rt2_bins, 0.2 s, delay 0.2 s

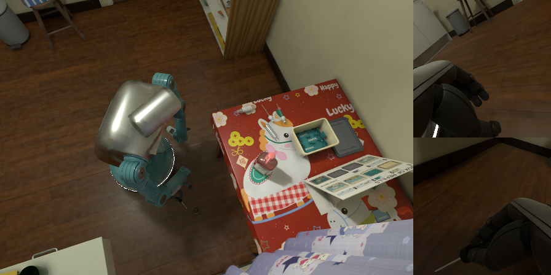R 346 -222 280, 34 -33 -88, -80 -59 -9, 4, tips 16 36 124, 21 54 126, 4 55 125. L 150 275 190, -10 26 -96, 93 -32 -18, 36, tips 15 -21 124, 21 -72 126, 4 -72 125. Base. Camera 542 -464 2061, -6 37 -93, 97 23 3

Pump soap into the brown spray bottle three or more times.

0 115 134 126 118 118 114 255 128 128 128 128 128 128 128 128 128 128 128 128 128 128 128 159 128 128 128 128 128 128 128 128 128 128 128 128
